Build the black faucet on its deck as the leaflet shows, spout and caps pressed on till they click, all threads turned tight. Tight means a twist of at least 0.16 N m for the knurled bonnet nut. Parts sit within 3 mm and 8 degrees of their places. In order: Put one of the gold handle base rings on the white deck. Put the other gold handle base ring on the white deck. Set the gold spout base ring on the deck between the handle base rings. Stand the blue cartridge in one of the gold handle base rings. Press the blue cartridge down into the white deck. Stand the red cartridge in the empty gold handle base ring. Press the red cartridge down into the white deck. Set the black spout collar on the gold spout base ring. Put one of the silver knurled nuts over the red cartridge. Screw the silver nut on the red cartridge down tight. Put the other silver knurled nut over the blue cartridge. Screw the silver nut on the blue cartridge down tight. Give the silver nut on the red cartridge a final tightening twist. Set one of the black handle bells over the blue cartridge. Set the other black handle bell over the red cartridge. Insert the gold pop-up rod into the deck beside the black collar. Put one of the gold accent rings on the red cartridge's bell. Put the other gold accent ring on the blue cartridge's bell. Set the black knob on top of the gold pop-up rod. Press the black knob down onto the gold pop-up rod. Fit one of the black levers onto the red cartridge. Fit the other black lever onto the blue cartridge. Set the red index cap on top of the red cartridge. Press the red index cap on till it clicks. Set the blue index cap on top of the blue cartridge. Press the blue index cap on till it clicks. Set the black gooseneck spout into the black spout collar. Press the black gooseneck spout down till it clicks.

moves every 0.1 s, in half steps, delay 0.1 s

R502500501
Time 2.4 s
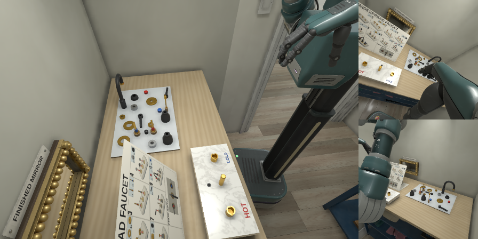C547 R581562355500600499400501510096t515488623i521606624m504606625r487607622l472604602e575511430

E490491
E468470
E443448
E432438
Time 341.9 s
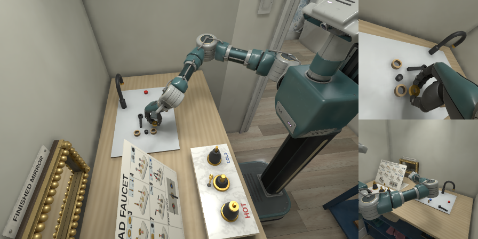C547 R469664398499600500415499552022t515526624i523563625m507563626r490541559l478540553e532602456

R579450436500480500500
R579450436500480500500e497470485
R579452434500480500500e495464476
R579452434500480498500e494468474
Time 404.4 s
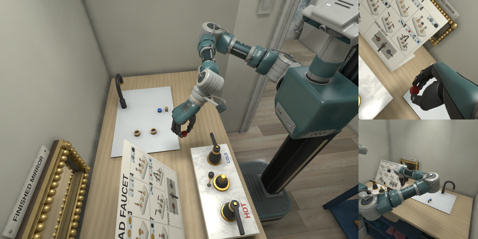C547 R503642362498600499410498456016t514530624i524561626m506560625r490542559l478540554e534590456

R555476398500496500500
R555476396498496500500e483472399
R555478396500496500500
R555478396500496500500
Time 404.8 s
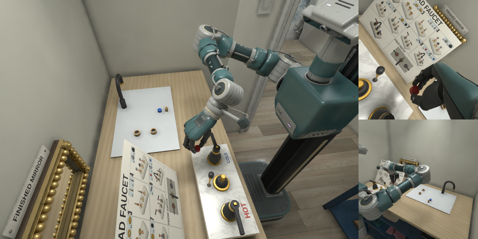C547 R514637341499600499412498453016t514530624i524561626m506560625r490542559l478540554e528585435

R555478396500494502500
R555480398e508482395
R555482398500496500500e516482395
R555488398500496500500e520488396
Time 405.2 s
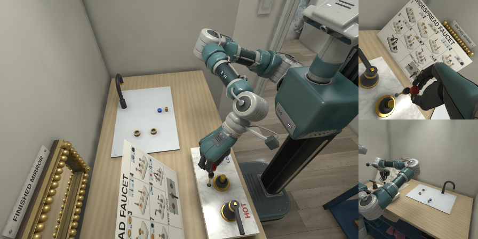C547 R525633320498600499413498450016t514530624i524561626m506560625r490542559l478540554e528580413

R551494405500494500500e522496405
R540506427
R525514455
R511512480
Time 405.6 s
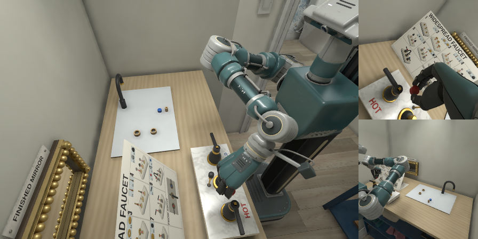C547 R535632301499600500415499447016t514530624i524561626m506560625r490542559l478540554e533579394

hold
R502498500
hold
hold
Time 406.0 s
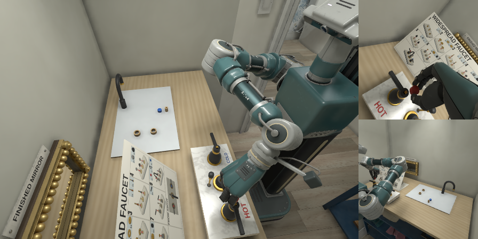C547 R536633298499600500415499448016t514530624i524561626m506560625r490542559l478540554e534580391

hold
R501500502
R501502504
hold
hold
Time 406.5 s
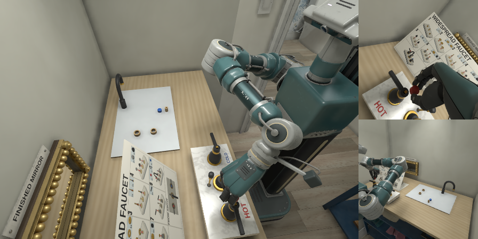C547 R536633298499600500415499447016t514530624i524561626m506560625r490542559l478540554e534580391

hold
R509510496496500501500
R514522491492498500500
R514528491492498498500
R507526496
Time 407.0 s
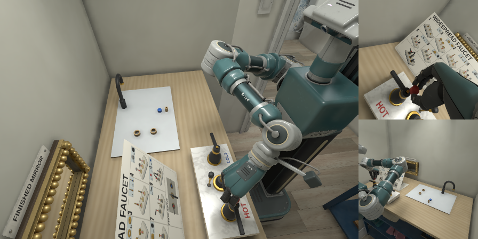C547 R537635297498600497415497447016t514530624i524561626m506560625r490542559l478540554e533581391

R504522499498500500500
R502516500
R502508500
hold
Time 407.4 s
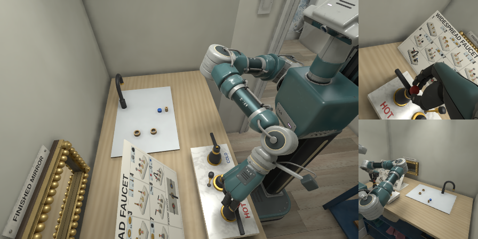C547 R538640297499600495415496447016t514530624i524561626m506560625r490542559l478540554e532584391

hold
Rt500505499i500496498m500498499
Rt500502500i500499500m500499500
Rt500499500i500501500m500501500
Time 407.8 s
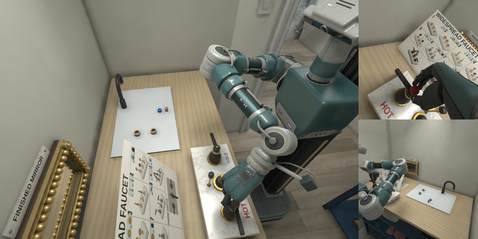C547 R538641297499600495415496447016t514529625i524561626m506560625r490542559l478540554e532584390

Ri499502500m500502500
Rt500498500i499502500m500502500
Rt500498500i500503500m500503500
Rt501495500i500506500m500507500r500500501l500500501
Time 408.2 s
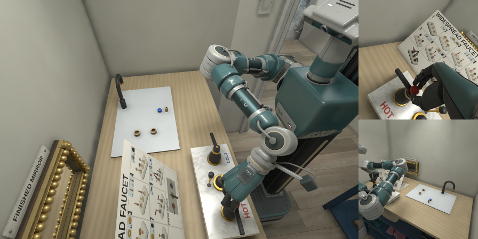C547 R538641297499600495415496447020t514528625i523563626m506562626r490542559l478540554e532584390

Rt501496500i500506500r500500502l500500502
Rt501499500l500500503
Ri500501500r500500502
Ri500500499r500500502
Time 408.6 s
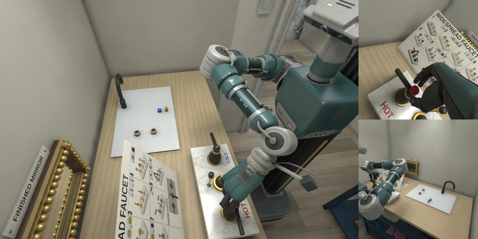C547 R538641297499600495415496447030t515524625i523569626m506568626r490542561l478540555e532584390

Ri500499499r500500502l500500502
R502498500r500500502
R504488501504500501500r500500502
R504476501508500502500
R496474493507500504500r500499501l501499501
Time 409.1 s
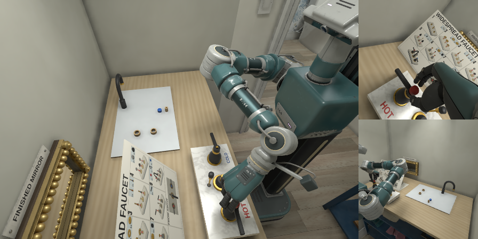C547 R538640297499600496415497447029t515525625i523569625m506568626r490542564l478540558e532584390

R482482488r500499501
R479496485
R482504488r500499501
R491510494e501502496
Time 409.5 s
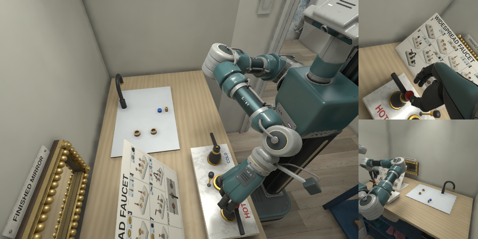C547 R535636295498600499415497447029t515525625i523569625m506568626r490541565l479539559e534582388

R498514500
R502518500
R502526500
R500532500t500499500
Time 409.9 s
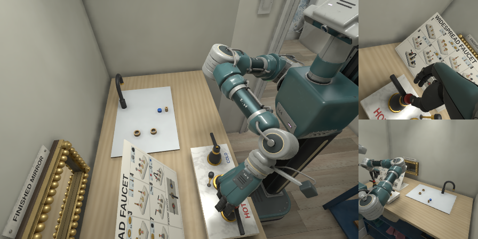C547 R534637294498600498415497447028t515525624i523569625m506569626r490540566l479539559e534582388

R500534500e490532500
R500516500e490534500
R502496500t501497501
R513488507
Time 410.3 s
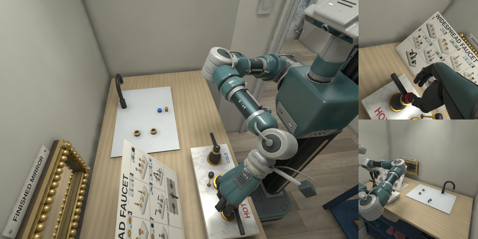C547 R534638294499600499415498447026t515527623i523569625m506569626r490540566l479539559e533586388

R527486515t500497501
R529496517t500499500
R522512513t500501500
R511524507
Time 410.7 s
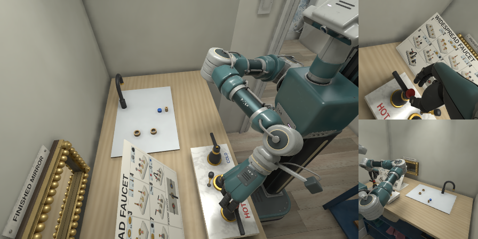C547 R537636296498600499415497447030t515523625i523569625m506569626r490540566l479539559e533585389

R504526501
R502518499
hold
hold
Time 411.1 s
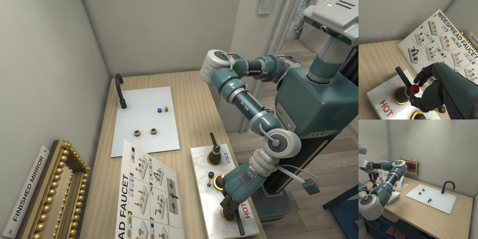C547 R538641297497600499415497447029t515525624i523569625m506569626r490540566l479539559e532587389

hold
Rt500505500i500496500m500494500
hold
Rt500505500i500495500m500494500
Rt500504500i500495500m500494499
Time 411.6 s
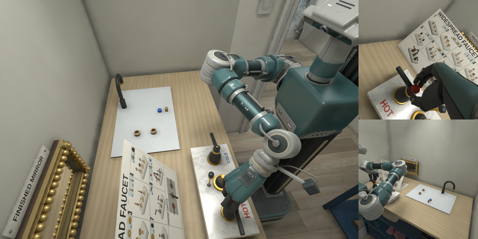C547 R539641297497600499415497447022t515528624i523566625m506564626r490540566l479539559e532587388

Rt499504500i500495500m500499499
Rt500501499i500499499m500498499
Rt500504499i500499499m500497499r500500498l500500499
Rr500500497l500500498
Ri500497500l500500497
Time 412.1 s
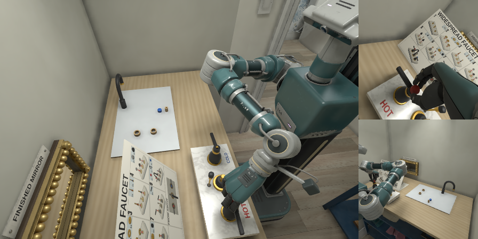C547 R538641297497600499415497447018t515530624i524564625m506562626r490540565l479539559e532587388

Rr500500497
R504498501r500501498l500501498
R501494502
R501494502
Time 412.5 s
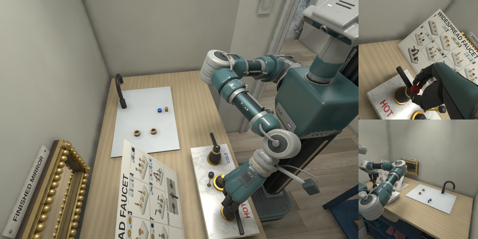C547 R539641297497600499415497447017t515531624i524563626m506562626r490540562l478540556e532587388

hold
R504496501
hold
hold
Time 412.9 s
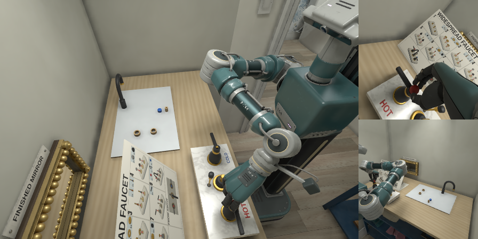C547 R538641297497600499415497447016t515531624i524563626m506562626r490541561l478540555e532587389

Rt500502499i499499499m500499499
Rt500499500i500499500m500499500
Ri500501500m500501500
Rt500498500i500502500m500502500
Rt500497500i500503500m500503500
Rt500496500i500503500m500503500
Rt500495500i500504500m500505500r500500502l500500501
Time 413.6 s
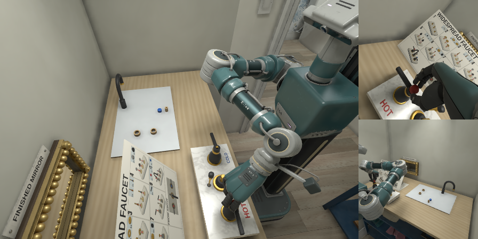C547 R539640297497600499415497447022t515529624i524566626m506565626r490541561l478540555e532587389

Rt500497500l500500502
Ri500501499r500499503
Rr500500502l500500502
R500492500m500500499r500500502
R500478500r500500502
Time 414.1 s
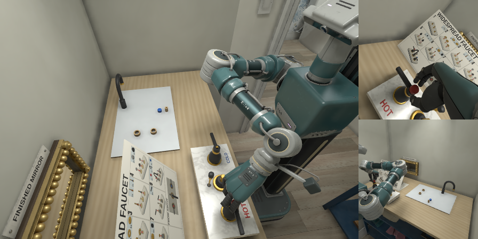C547 R539640297497600499415497447029t515525624i524569625m506569626r490540564l478540557e532587389

R495470511l501499502
R486472532500498500500
R474482558500494500500l500499501e480492569
R460492583500492500500l500499500e476496595
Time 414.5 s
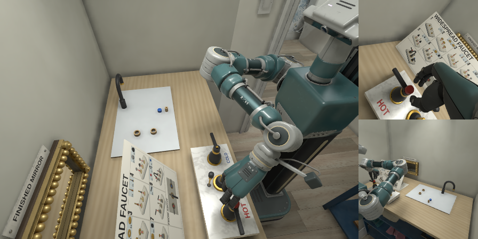C547 R537636300497600499416497446029t515525624i524569625m506569625r490540566l479540560e531585392

R452502598500492500500
R451508602500490498500
R451514602500490498500
R452516600500490500500
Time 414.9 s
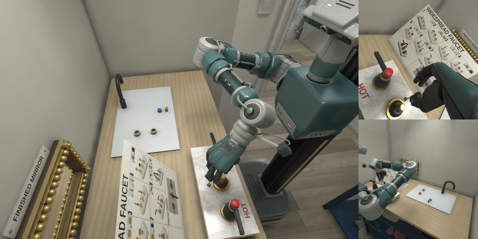C547 R528635318498600498419497441029t515525624i524569625m506569625r490540566l479539560e526586413

R452518600500492500500e505526618
R452518600502490500500e516520617
R452518600502490500500
R450518597500490500500
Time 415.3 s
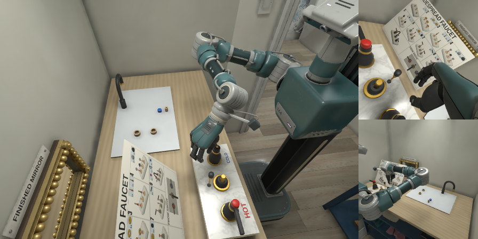C547 R518639339498600498423497436029t515525624i524569625m506569625r490540566l479539560e527591438

R450518597500492500500
R450518597502492500500
R452518598502490500500e547524589
R450518597500490500500e551520582
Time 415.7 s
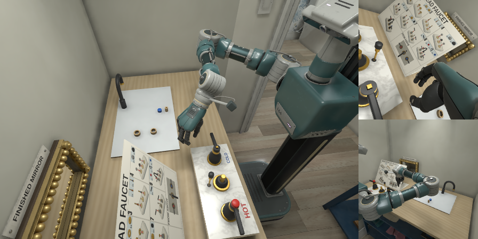C547 R507643360498600498427497431029t515525624i524569625m506569625r490540566l479539560e534598460

R450518597500490500500
R450518597500492500500
R450516597500490500500
R450516597500490500500
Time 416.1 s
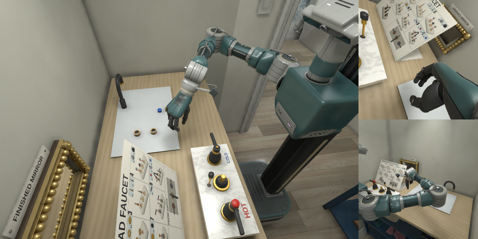C547 R497647380498600498432497427029t515525624i524569625m506569625r490540566l479539560e544603475

R450518599502490500500
R452520600502490500500
R450520597502490500500e531510526
R450522597500490500500
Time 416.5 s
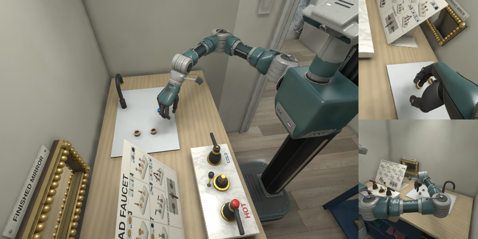C547 R486651401498600498437498422029t515525624i524569625m506569625r490540566l479539560e553607484

R451522595500490500500
R453528596500492500500
R460534583502492500500
R469540561501492502500
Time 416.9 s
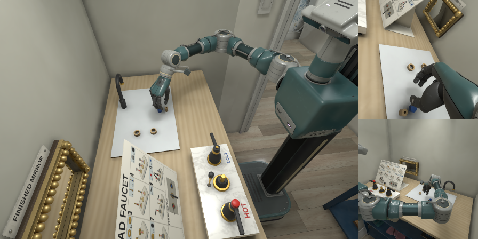C547 R476656421499600498443498418029t515525624i524569625m506569625r490540566l479539560e557610487

R482538535
R494534515
R501524502
R503512497
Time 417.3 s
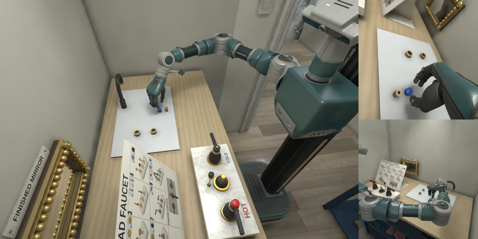C547 R471664431498600498445497416029t515525624i524569625m506569625r490540566l479539560e557614487

hold
hold
hold
hold
hold
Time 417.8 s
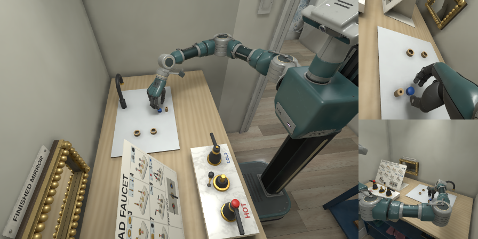C547 R471666431498600499445498416029t515525624i524569625m506569625r490540566l479539560e557614487

R503498497
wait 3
R499510498500500498500
R497522497e488504491
R497528497e493504494
R500526498500500500500
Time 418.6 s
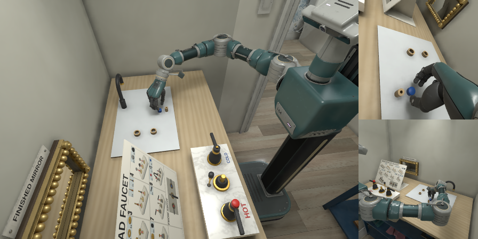C547 R471668430499600499446498416029t515525624i524569625m506569625r490540566l479539560e556615486

R502522499
R502516499
R500508498
hold
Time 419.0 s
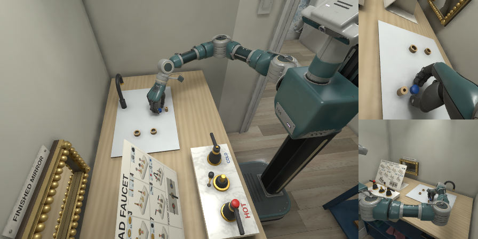C547 R470673430499600499446498416029t515525624i524569625m506569625r490540566l479539560e555616486

hold
hold
Rt500505500i500496500m500496500
hold
Rm500496500
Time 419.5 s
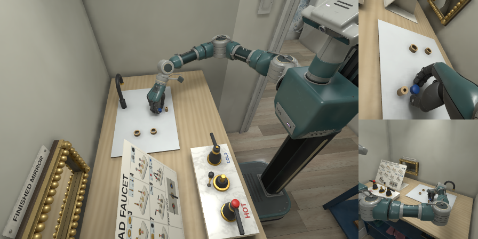C547 R470673430499600499446498416025t515527624i524567625m506567625r490540566l479539560e555616486

Rt500504500i500496500m500496500
Rt500504500m500496500
Rt500504500i500496500m500496500
Rt500499500i499501500m500498500
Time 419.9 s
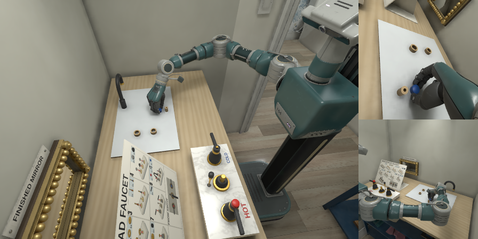C547 R470673430499600499446498416017t515531625i524564625m506562625r490540566l479539560e555616486

R502500499t500505498i499499499m500499499r500500499
Rt501507498i499498499m500499499r500500497l501501498
Rt500506498
Rt500504499r500500497l501500497
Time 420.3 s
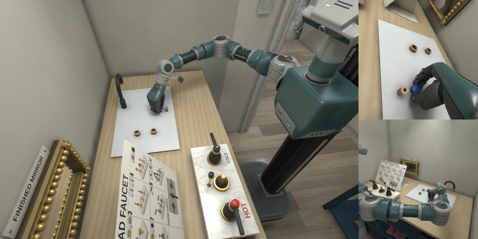C547 R470673430499600499446498416017t515532624i524564625m506562625r490540564l479539558e555616486

Rr500500497l500500498
Rl500500498
Rr499501498
hold
R502490499
R502474499
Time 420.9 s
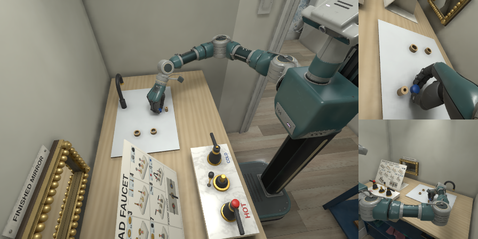C547 R470673430499600499446498416017t515532624i524564625m506562625r490541561l479539555e555616486

R509456488500502500500
R523448471500506500500
R541446450500510500500
R555448431500514500500
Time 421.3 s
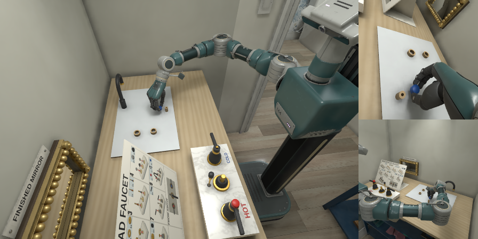C547 R472666428499600498444498417017t515531624i524564625m506562625r490541561l479539555e556614487

R565450417500516500500m500498499l500501499e508474508
R568452411500516500500t500505499m500497499e502472500
R569454409500516500500r500501499l500501499
R569458409500516498500
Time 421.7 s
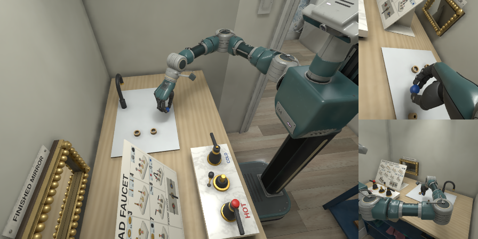C547 R484656412499600498436498423017t515531624i524564625m506562625r490541560l478540555e558608488

R569458409500518498500
R571458410500518500500
R571460410498516500500
R569460409498516500500e457464455
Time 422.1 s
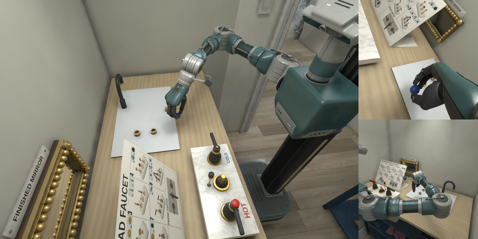C547 R498648394499600499427498431016t515531624i524564625m506562625r490542560l478541554e553604484

R569462409500516498500
R571460410500518498500
R571462410500518500500
R571464408500516500500
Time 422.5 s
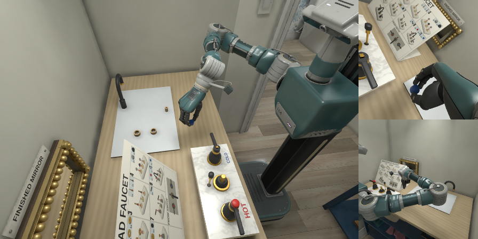C547 R511640376499600498420499440016t515531624i524564625m506562625r490542560l478541554e543596473

R569468407500516500500
R568474411500516500500e460448392
R559486423500514500500e471454403
R544500445500510500500
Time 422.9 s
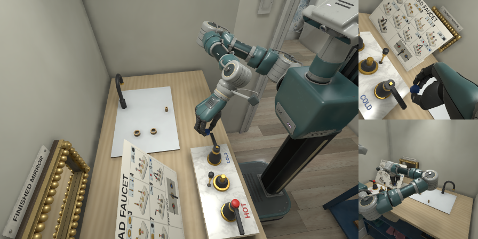C547 R525633357499600499414498450016t515531624i524564625m506562625r490542560l478541554e533587452

R526508469
R511506488t500504499i500498500m500498499
R503502497498502500500
hold
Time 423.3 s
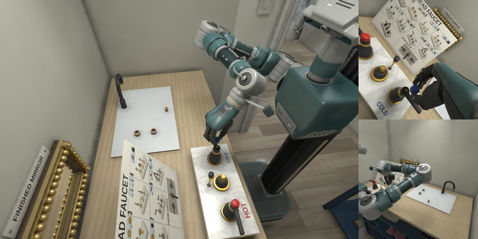C547 R531634349499600499411498454017t515531624i524564625m506562625r490542560l478541554e530583441

R503498497500500500500r500500501
R506506493500500498500
R509518490497500493500
R509526488496500493500
